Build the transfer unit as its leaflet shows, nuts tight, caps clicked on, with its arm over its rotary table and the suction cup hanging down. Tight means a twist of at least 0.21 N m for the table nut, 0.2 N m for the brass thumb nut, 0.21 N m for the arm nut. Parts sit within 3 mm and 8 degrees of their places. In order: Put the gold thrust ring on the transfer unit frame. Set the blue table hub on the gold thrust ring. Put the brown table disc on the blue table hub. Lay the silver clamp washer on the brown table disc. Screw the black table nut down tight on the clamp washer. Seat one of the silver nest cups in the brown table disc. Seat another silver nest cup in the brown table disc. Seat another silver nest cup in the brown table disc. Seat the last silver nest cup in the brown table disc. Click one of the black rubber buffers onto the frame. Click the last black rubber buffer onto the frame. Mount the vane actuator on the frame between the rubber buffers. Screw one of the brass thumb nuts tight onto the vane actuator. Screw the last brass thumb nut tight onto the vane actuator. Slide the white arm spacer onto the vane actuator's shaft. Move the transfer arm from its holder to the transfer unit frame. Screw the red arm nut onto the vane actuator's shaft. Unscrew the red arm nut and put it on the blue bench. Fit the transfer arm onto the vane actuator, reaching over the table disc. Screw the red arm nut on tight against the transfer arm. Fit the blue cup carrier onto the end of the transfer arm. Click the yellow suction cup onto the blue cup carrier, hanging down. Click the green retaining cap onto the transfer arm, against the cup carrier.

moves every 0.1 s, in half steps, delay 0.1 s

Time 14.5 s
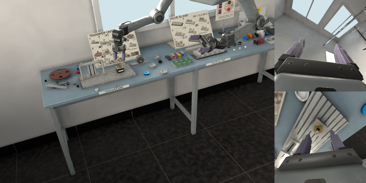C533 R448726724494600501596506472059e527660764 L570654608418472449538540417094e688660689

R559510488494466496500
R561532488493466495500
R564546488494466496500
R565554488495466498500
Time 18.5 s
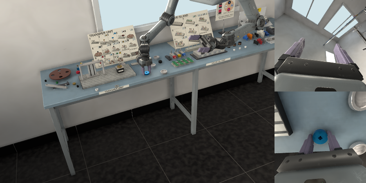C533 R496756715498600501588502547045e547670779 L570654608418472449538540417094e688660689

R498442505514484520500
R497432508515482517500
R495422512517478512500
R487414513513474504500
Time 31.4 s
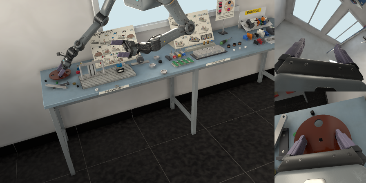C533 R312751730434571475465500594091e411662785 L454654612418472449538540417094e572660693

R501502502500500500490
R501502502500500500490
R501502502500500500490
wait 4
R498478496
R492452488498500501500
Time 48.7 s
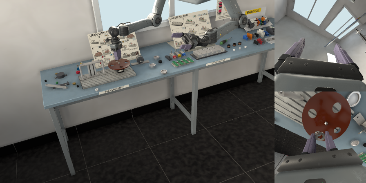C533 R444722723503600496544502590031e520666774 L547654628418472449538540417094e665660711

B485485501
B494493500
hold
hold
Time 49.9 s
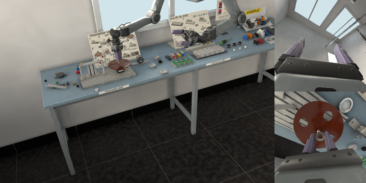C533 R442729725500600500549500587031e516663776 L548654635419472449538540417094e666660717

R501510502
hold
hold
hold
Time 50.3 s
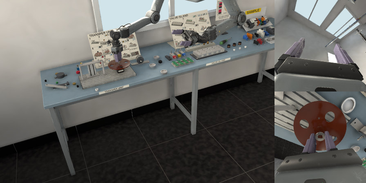C533 R442730726500600500549500587031e516663776 L548654635418472449538540417094e666660717

hold
R500502500
R499508498
R499510498499500498500
R500510500
R500512500
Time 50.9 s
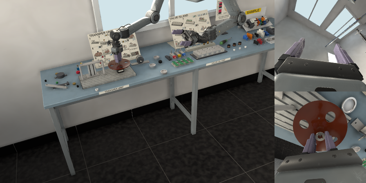C533 R442732725500600500549500587031e516663775 L548654635418472449538540417094e666660717

R501512502
R500510500
R500512500
R500512500
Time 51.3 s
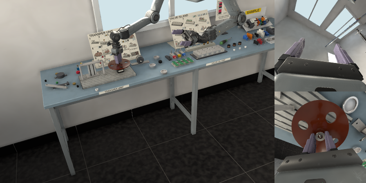C533 R442734726500600500549500587031e516662775 L548654635418472449538540417094e666660717

R500510500
R500506500
hold
hold
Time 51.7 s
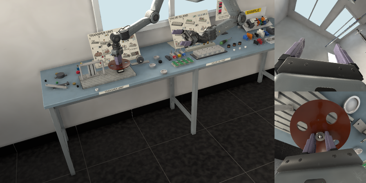C533 R442736726500600500549500587031e515662775 L548654635418472449538540417094e666660717

R500500500500500500510
R500500500500500500508
hold
hold
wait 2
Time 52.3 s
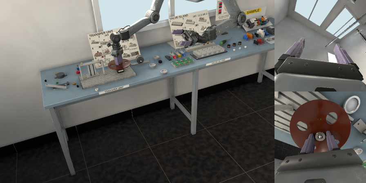C533 R442736726500600500549500587039e515662775 L548654635418472449538540417094e666660717

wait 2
R507478501
R517456503500500500507
R543458510499498498500
R569472517
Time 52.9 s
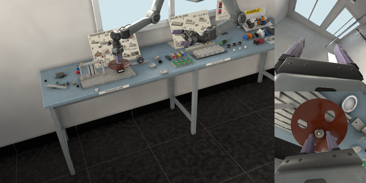C533 R445730726500600499549500587039e520665778 L548654635418472449538540417094e666660716

R589490527
R595502533501500497500
R597512537
R595516538504500498500
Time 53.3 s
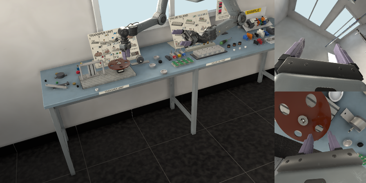C533 R464728732501600499548500588046e536672790 L548654635418472449538540417094e666660716

R594520540
R592524537503500501500
R592526537503502501500
R590528538503502501500
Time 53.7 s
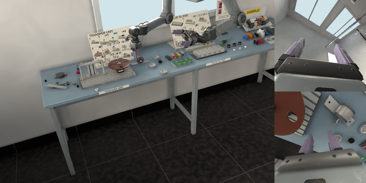C533 R484733741501600502548498588046e550674804 L548654635418472449538540417094e666660716

R588530537
R588532537
R588534539501500502500
R587536539
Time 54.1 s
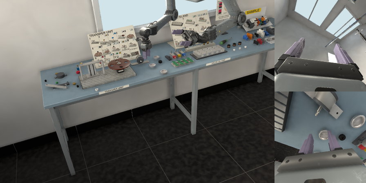C533 R504739749500600503549498587046e561672819 L548654635418472449538540417094e666660716

R583536541498500501500e552480546
R580536539497502499500e562476534
R567530531497502499500e552478528
R546522526497500499500e538482522
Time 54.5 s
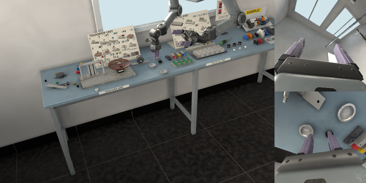C533 R522747757500600501550499587046e572667828 L548654635418472449538540417094e666660716

R526512516e524490513
R514506506
hold
hold
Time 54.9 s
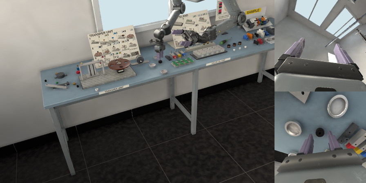C533 R527750760500600500550500587046e576665829 L548654635418472449538540417094e666660716

R500500500
hold
R500504500
R498516501
R497530499
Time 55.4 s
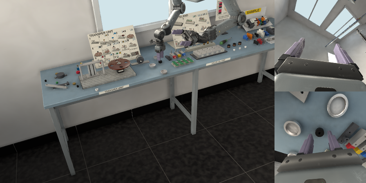C533 R527751760500600500549500587046e576666829 L548654635418472449538540417094e666660717

R497534499
R498530501
R500522500
R500514500
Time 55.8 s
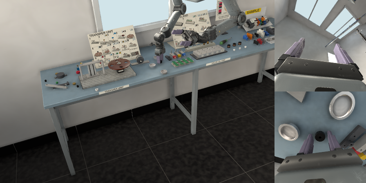C533 R527758760500600501549500587046e577666825 L548654635418472449538540417094e666660717

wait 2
R500500500500500500460
R500500500500500500460
R500500500500500500460
hold
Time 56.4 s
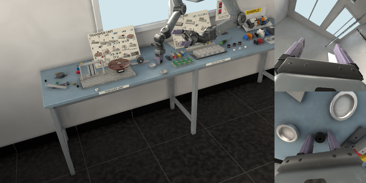C533 R527759760500600500549500587045e577667825 L548654635418472449538540417094e666660717

hold
R500500500500500500468
hold
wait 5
R487476496
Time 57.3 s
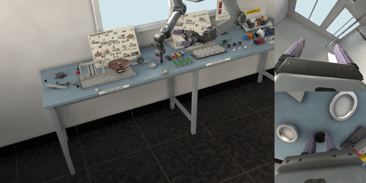C533 R527759760500600500549500587031e577667825 L548654635418472449538540417094e666660716

R468454489497500499500
R442448478496500500500
R421452468495500498500
R409458461
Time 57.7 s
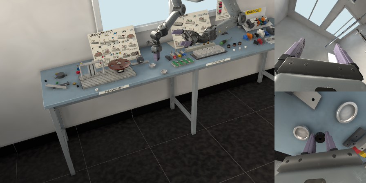C533 R515748756500600497549502587031e574669821 L548654636418472449538540417094e666660717

R406460460
R406462460
R406464460
R407464457
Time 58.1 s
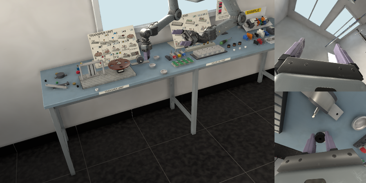C533 R494740747501600497549502587031e561673808 L548654635418472449538540417094e666660717

R407462457
R406464460501500502500
R406464460
R406466460501500502500
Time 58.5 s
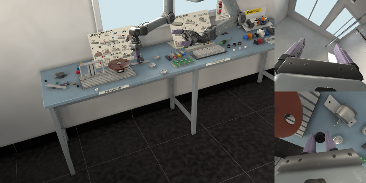C533 R474732738501600498549502587031e544674795 L548654635419472449538540417094e666660717

R404468461503500501500
R403474461
R402480464501500502500
R411496469501500502500
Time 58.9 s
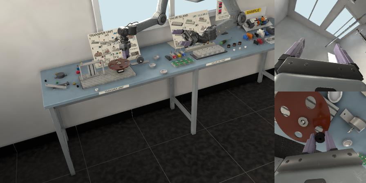C533 R453726729500600499549501587031e526669783 L548654635419472449538540417094e666660717

R424510478
R456516488501500502500
R487516496
R503512501
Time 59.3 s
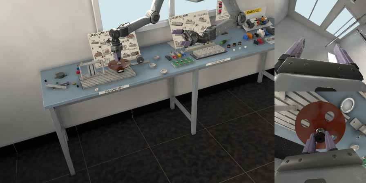C533 R442729726500600500549500587031e516663777 L548654635419472449538540417094e666660717

hold
hold
R500502500
R502506499
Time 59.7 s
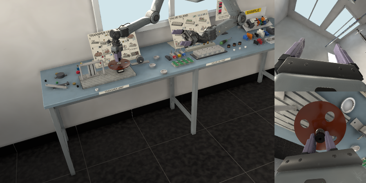C533 R442730726500600500549500587031e516663777 L548654635418472449538540417094e666660716

R499508498499500498500e499496489
R499510498e498494487
R499510498
R500512500
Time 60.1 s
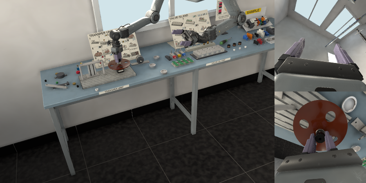C533 R442732725500600500549500587031e516662776 L548654635418472449538540417094e666660716

R500514500
hold
R500500500
hold
R499500498
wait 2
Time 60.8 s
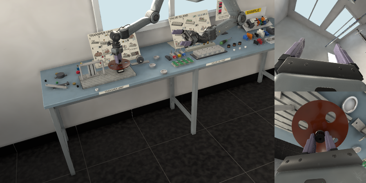C533 R442733726500600500549500587031e516662776 L548654636418472449538540417094e666660716

hold
R499500498500544500500
R499500498500588500500
R499500498500602500500
R499500498500604500500
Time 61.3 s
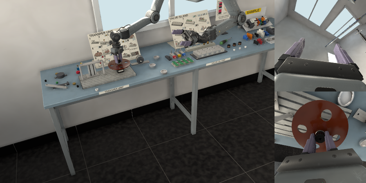C533 R442733726500600500580500560031e516662773 L548654635418472449538540417094e666660717

R499500498500606500500
R499500498500606500500e495480462
R499500498502606499500
R499500498502604499500
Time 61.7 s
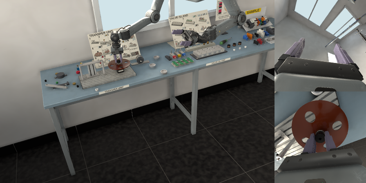C533 R442733726500600500599500485031e515658766 L548654635418472449538540417094e666660717

R499500498500604500500
R499500498500606500500
R499500498500606500500
R499500498500604500500
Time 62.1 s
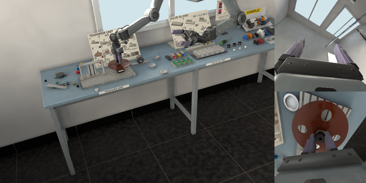C533 R442733726501600500559500419031e514653759 L548654635418472449538540417094e666660717

R499500498500604500500
R499500498500606500500
R499500498502606499500
R499500498502604499500
